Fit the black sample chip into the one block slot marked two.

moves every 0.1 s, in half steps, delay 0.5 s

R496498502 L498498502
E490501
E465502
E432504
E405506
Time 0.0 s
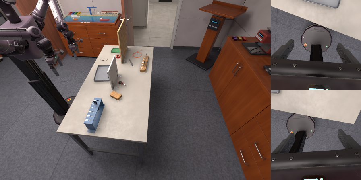C548 R345654450500600500514500401110e290560404 L345680537500600500514500401110e315555582

E394507
E404507
L496500501 E432505
hold
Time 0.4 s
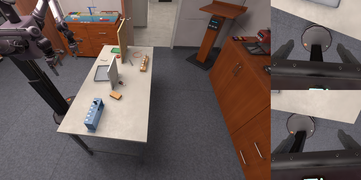C548 R345654450500600500514500401110e290560404 L345680537500600500514500401110e315555582

hold
hold
hold
hold
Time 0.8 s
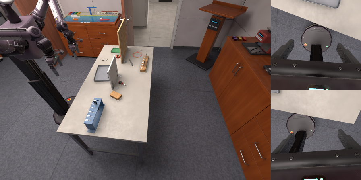C548 R345654450500600500514500401110e290560404 L345680537500600500514500401110e315555582

hold
hold
B501497498
B505489491
B510478483
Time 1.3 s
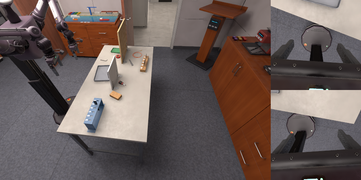C548 R345654450500600500514500401110e290560404 L345680537500600500514500401110e315555582

B513467476
R505504486 B516459469
B519453464
B520450462
B520449462
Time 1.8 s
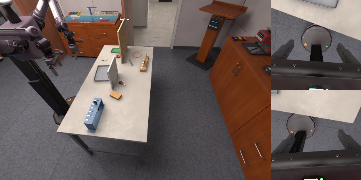C548 R345654448500600500513500401110e290560401 L346680535500600500513500401110e317555579

B519451463
B518455465
B515462470
B512471477
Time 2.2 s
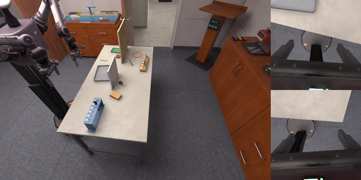C548 R349655418500600500502500400110e289560382 L359680505500600500502500400110e332555557

B508481485
B504491494
hold
hold
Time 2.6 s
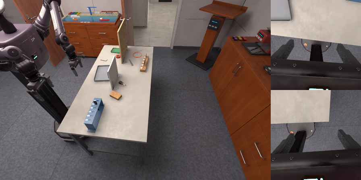C548 R348655388500600500491500400110e284560358 L368680473500600500491500400110e347555527

hold
hold
hold
hold
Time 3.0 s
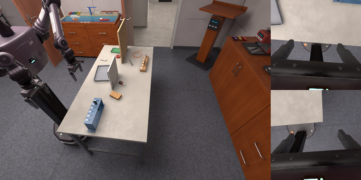C548 R348655378500600501487501401110e282560349 L370680462500600500487500401110e353555514

hold
hold
hold
L500498506500490500460
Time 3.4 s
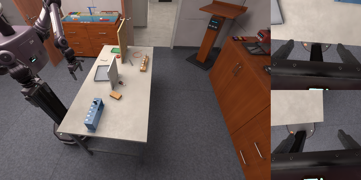C548 R347654379500600500487500401110e282560349 L370680464500600500487500401110e353555514

L506498505500478500460
L513500506498466499460
L518500510498454499500
L521498515498440499460
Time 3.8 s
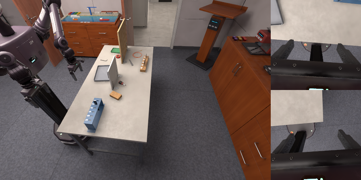C548 R348654378500600500487500401110e282560349 L370680462500600500487500401110e353555514

L524498518498430499460e535542545
L527498518500426497460e545560559
L529500519498424499460e535556548
L529498519498424499472e521538534
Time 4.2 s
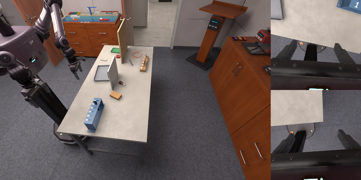C548 R348654378500600500487500401110e282560349 L372680464500600500508500400087e354556516

L527498518498424499500e512524523
L525498516498426499500
L525498516497426497500
L527498518497424497500
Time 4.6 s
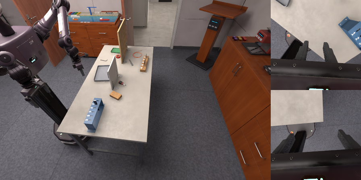C548 R347654379500600500487500401110e282560349 L378680467501600499558499419030e360564525

L529498519497424497500
L530498517497424497500
L527498518496424499500
L527498518496426499500e504514511
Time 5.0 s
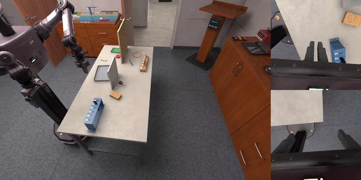C548 R348654378500600500487500401110e282560349 L384680470502600499591498458008e364570532

L525498516496426499500
L527498518496424499500
L527498518496424499500
L528498516494424498500
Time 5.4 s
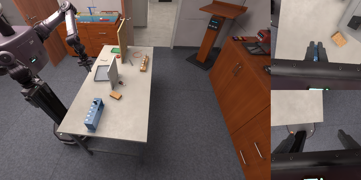C548 R348654379500600500487500401110e282560349 L391679474504600499599496516008e365575537

L529498519494424498500
L527498518496424499500e503514505
L527498518496424499500e503512503
L525498516493426499500e505514504
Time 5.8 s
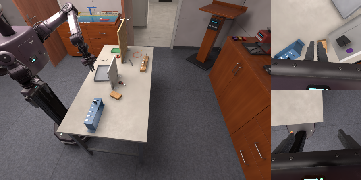C548 R347654378500600500487500401110e282560349 L398679478506600499568497574008e365578540

L528498516493426499500
L528498516493426499500e504512501
L527500518493424499500e502508501
L527498518493424499500e503510500
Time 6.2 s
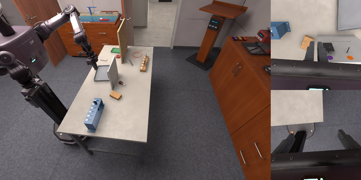C548 R348654379500600500487500401110e282560349 L405679481508600499515500599008e366582543

L527498518493424499500
L527498518493424499500
L525498516493428499500
L522498514493438499500
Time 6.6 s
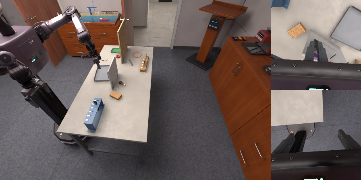C548 R348654379500600500487500401110e282560349 L412679484509600498458506591008e367585545

L518498513494448498500
L512498510496462499500
L508498506497474500500
L503498505498484499500
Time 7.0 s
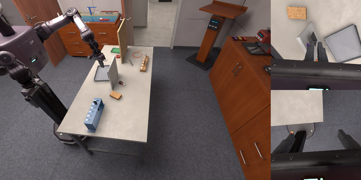C548 R348654379500600500487500401110e282560349 L418679488511599498415510552008e367588546

L500498503
hold
L497498500500500500500
hold
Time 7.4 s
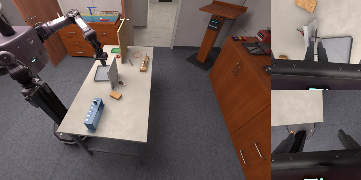C548 R348654379500600500487500401110e282560349 L422679490512599498402512518008e368591547

hold
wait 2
L496498502
L495498503
hold
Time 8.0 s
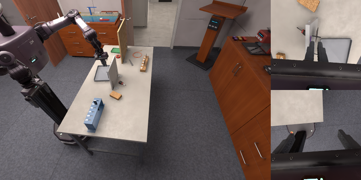C548 R348654379500600500487500401110e282560349 L423678491512599498402512513008e368592546

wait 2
L506522492e511506478
L512546486499500502500
L508556491
L503554497
L499550502
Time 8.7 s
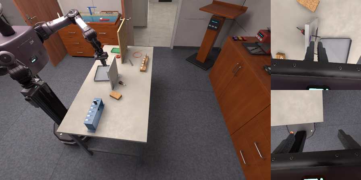C548 R348654379500600500487500401110e282560349 L422678491512599498402512513008e368592547

L495544503
L495534503
L495544503
L495556503
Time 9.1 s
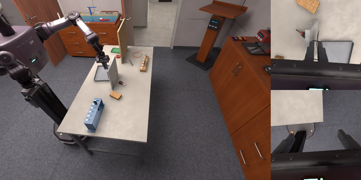C548 R348654378500600500487500401110e282560349 L425687489511599498401511513008e370595543

L496564505
L504534508
L496518507
L496510507
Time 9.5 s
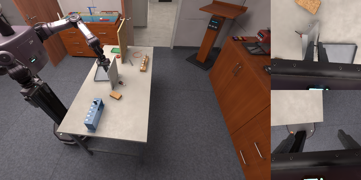C548 R347654379500600500487500401110e282560349 L425693488514599498402514513009e371599543

hold
hold
hold
L499500507500498500492
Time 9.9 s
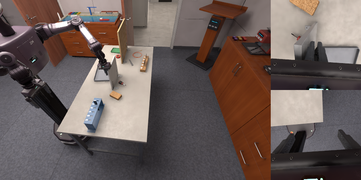C548 R348655378500600500487500401110e282560349 L425703488511599498402511513006e372604541

hold
hold
hold
L496498507
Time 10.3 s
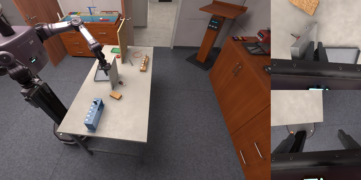C548 R347654378500600500487500401110e282560349 L424704488512599498402512513008e372605541

L496498507
hold
hold
L498488509500500500510e500486497
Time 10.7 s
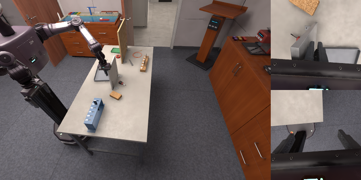C548 R347654378500600500487500401110e282560349 L425705488512599498402512513006e372605541

L498478509500500500509e500484497
L499476507
L499478507
L498480509
L498482509
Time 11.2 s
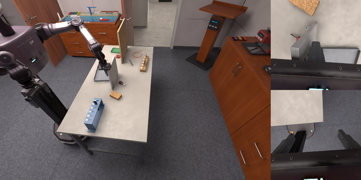C548 R348654378500600500487500401110e282560349 L425705488512599498402512513000e372605541

L498482509
L499480507
L499480507
L499482507
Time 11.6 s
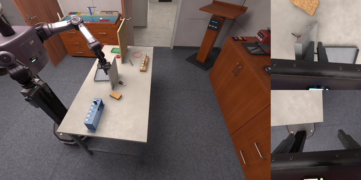C548 R348654378500600500487500401110e281560349 L424701488512599498402512513008e372602541

L498482506
L499482502
L502492510
hold
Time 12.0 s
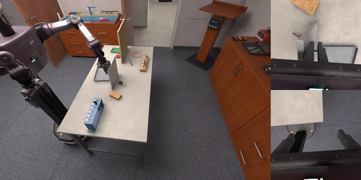C548 R348654378500600500487500401110e282560349 L424698488512599497402512513008e371601542

L499496502
hold
hold
hold
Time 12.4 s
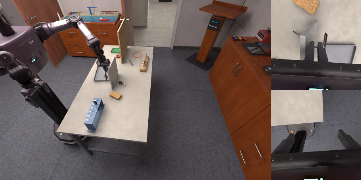C548 R347654379500600500487500401110e282560349 L424694488512599498401512512008e371599543

L497498500
hold
hold
hold
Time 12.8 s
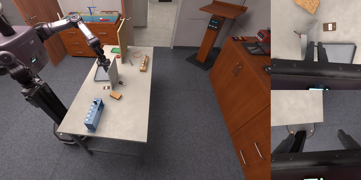C548 R348654379500600500487500401110e282560349 L425694489512599498401512513008e371599543

hold
L468498504500484500540
L440496509499470502540
L440500509497466503540
L449506507497464503540
L454516505499464502540e497510510
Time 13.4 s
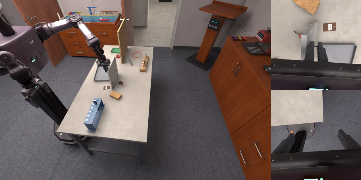C548 R348654379500600500487500401110e282560349 L424694488512599498402512513008e371599543

L453522502499464502536e497510510
L453524502497464503500
L456522502497466503500
L462520502497466503500
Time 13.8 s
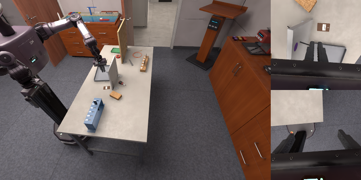C548 R347654379500600500487500401110e282560349 L415694489511599499401511494008e369599548

L466522503499466502500
L472524502499464502500
L476524501497464503500
L480526502497466503500
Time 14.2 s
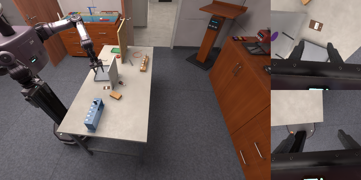C548 R348654379500600500487500401110e282560349 L405698490510600501406509467058e367602551

L483528501499466502500
L486530501499466502500e504518493
L492532501497466503500e505518488
L497534500497464503500e505520488
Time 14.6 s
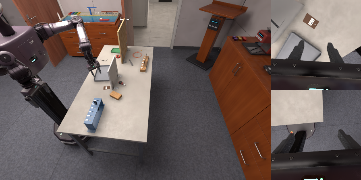C548 R347654379500600500487500401110e282560349 L398703490508600502419508442058e367607552

L500536500499464502500
L502536501499466502500
L503536500497466500500
L503538500497466500500
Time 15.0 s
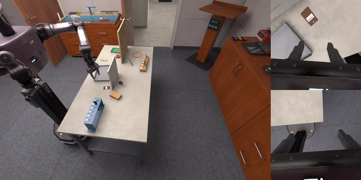C548 R348654379500600500487500401110e282560349 L395709490506600502434505425058e367611552

L504542501499466502500
L506544500497464503500
L508542499497464503500
L511540499497468500500
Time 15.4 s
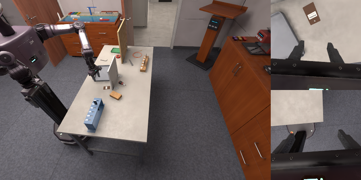C548 R348654379500600500487500401110e282560349 L395718490503600502460503408058e368616550

L511538499498474499500
L513534500500484500500
L518530497e506512474
L524534497e507516467
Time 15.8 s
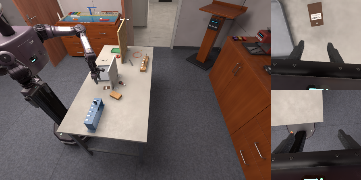C548 R348654379500600500487500401110e282560349 L396728489501600501487501401058e368623548

L528536498e506518465
L516524500
hold
hold
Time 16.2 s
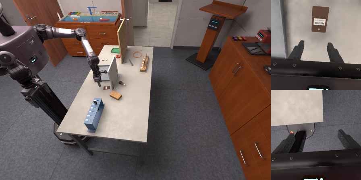C548 R348654379500600500487500401110e282560349 L399736489500600501507501400058e368629544

hold
L499498502
hold
L500502500
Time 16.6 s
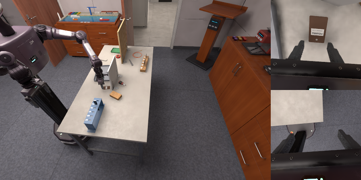C548 R348654379500600500487500401110e282560349 L404743488500600501507501400058e369632538

L504510501
L507516501499498502500
L508518499
L506512500
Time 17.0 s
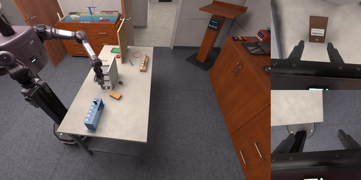C548 R347654379500600500487500401110e282560349 L404744488500600501507501400058e369632538

L502504501498500499500
L499500502
hold
hold
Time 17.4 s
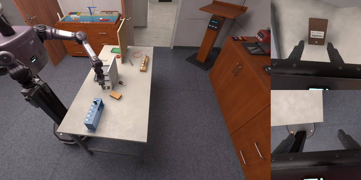C548 R348654379500600500487500401110e282560349 L405745488500600500507500400058e369633537

hold
L499502502
L499504502
L497504503
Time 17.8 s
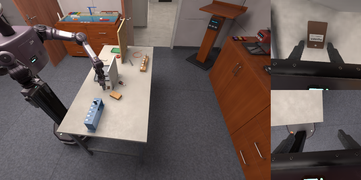C548 R348654378500600500487500401110e282560349 L407748488500600500508500400058e369634536

L497502503
L497502503501498498500
L499504502
hold
L499498502
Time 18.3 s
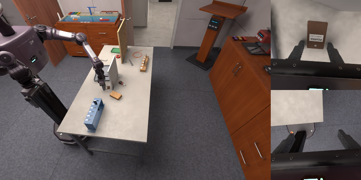C548 R348654379500600500487500401110e282560349 L407748488500600499508499400058e369635535

hold
hold
hold
hold
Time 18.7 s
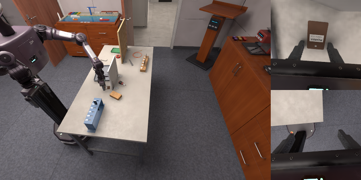C548 R347654379500600500487500401110e282560349 L406749488500600500509500400058e369635535

hold
L499500502500500500460
L499500502500500500460
L496498502500502500460
